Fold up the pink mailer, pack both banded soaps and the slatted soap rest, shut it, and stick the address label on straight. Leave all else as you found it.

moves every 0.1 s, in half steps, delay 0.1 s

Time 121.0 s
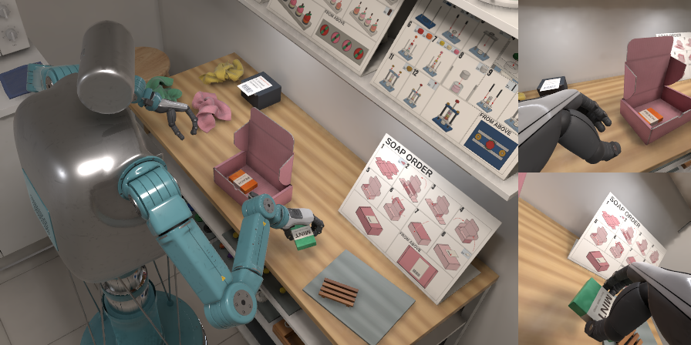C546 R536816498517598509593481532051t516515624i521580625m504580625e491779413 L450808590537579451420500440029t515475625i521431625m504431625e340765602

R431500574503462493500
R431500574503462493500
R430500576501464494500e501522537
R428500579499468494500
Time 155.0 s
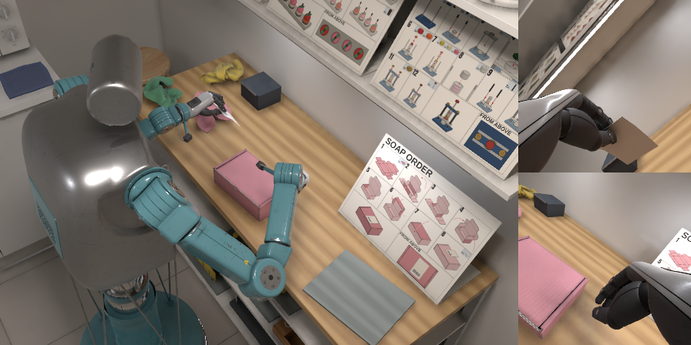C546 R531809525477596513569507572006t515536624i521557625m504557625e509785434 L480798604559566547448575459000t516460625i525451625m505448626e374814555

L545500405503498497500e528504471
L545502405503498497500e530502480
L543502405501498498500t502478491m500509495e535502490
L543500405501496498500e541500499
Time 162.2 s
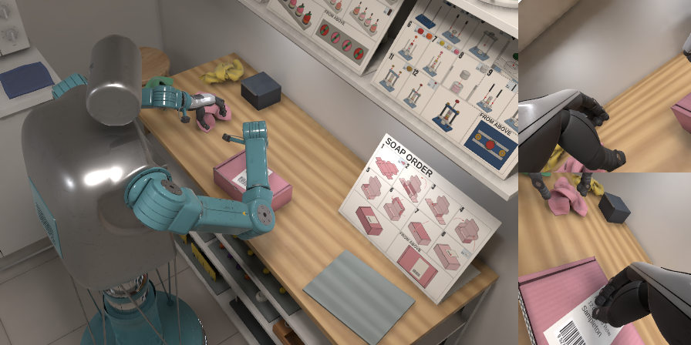C546 R506822567485597483538522590007t515536625i521558625m504557625e504785482 L471810610532594510429531437056t515489624i522418625m504417625e368788606

R518440479504504501500t500496500m500514503
R523448451509508502500t500496500i500501500m500502499
R533466432511512502500t500495501i500501500m501499498e528504426
R540476425511512504500t500496500i500500499m500496497
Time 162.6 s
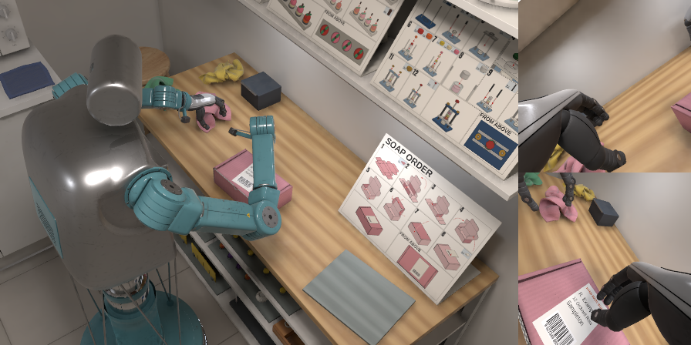C546 R512811558484598489543517589020t515531624i521565626m504567627e509784473 L471810610533594510429531437057t515489624i522418625m504417625e368788606

R541480420511512504500t500495500i500503500m500500499
R541480420513514503500t500496500
R541480420513514503500t500495500i500504500m500504500
R543480420511512504500t500496500i500503500m500504500
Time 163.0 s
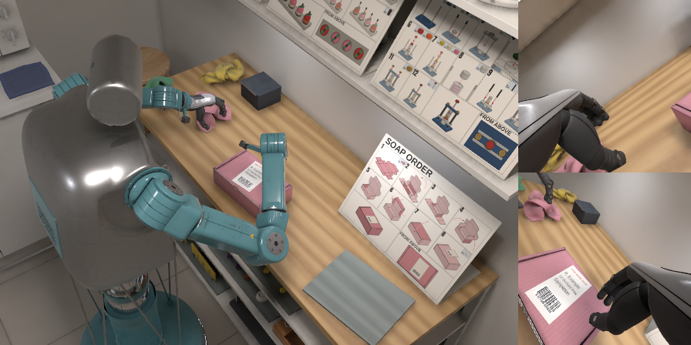C546 R520807542481598501551509586026t515526625i521568626m504567626e512785453 L471810610533594510429531437057t515489624i522418625m504417625e368788606

R543480420511514504500t500496500i500504500m500504500
R541480420511514504500t500496500i500504500m500504500
R541480420511512502500t500496500i500504500m500504500
R541480420511512502500t500495500i500504500m500504500
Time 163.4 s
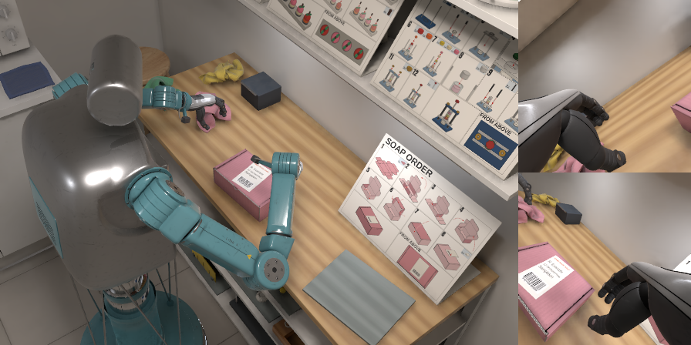C546 R529802525480597511559503581036t515522624i521572626m504572625e511783434 L471810610533594510429531437057t515489624i522418625m504417625e368788606

R532486437509510502500
R515494470
hold
hold
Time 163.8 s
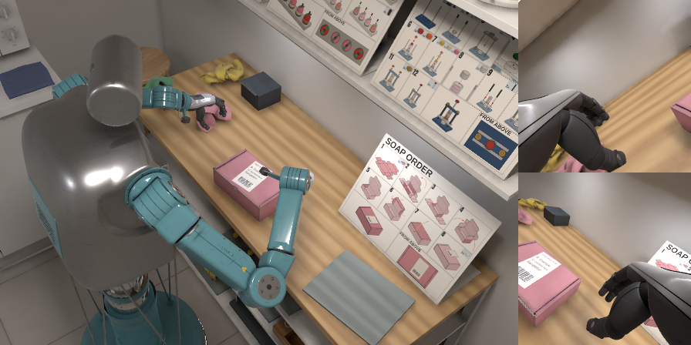C546 R533800517480597516562500578042t515518624i521575626m504575626e509780425 L471811610532594510429531437057t515489624i522418625m504417625e368788606

R500500500500502500500
hold
R500500500500500500500
hold
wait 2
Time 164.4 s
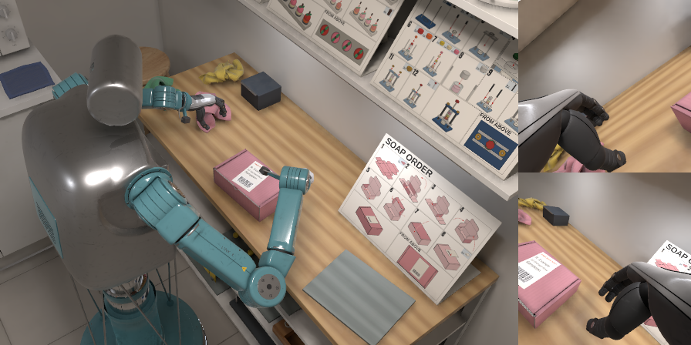C546 R533800517480597516563500578042t515518624i521575626m504575626e509780425 L471810610532594510429531437057t515489624i522418625m504417625e368788606

L498500499
hold
hold
hold
hold
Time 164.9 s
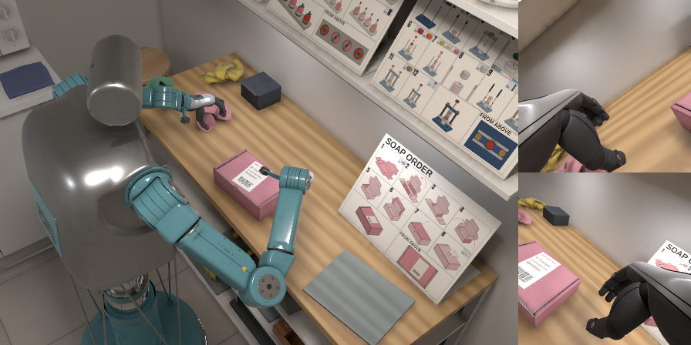C546 R533800517480597516563500578042t515518624i521575626m504575626e509780425 L471810610532594510429531437057t515489624i522418625m504417625e368788606

hold
hold
hold
hold
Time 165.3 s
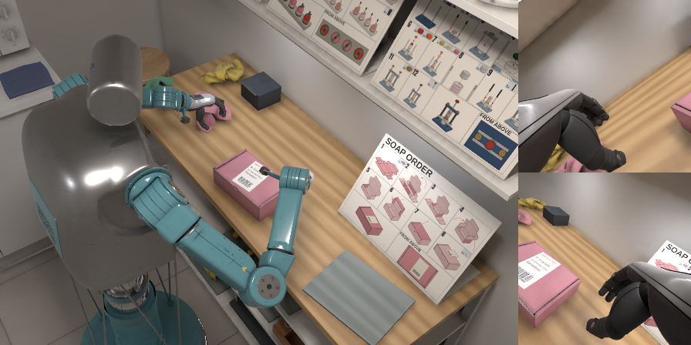C546 R533800517480597516563500578042t515518624i521575626m504575626e509780425 L471810610532594510429531437057t515489624i522418625m504417625e368788606

hold
hold
hold
hold
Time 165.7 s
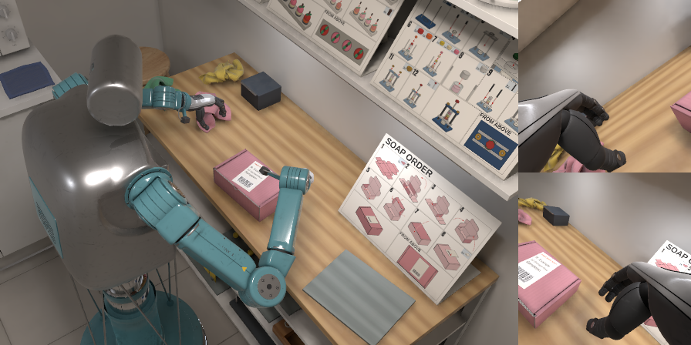C546 R533800517480597516563500578042t515518624i521575626m504575626e509780425 L471810610532594510429531437057t515489624i522418625m504417625e368788606

done
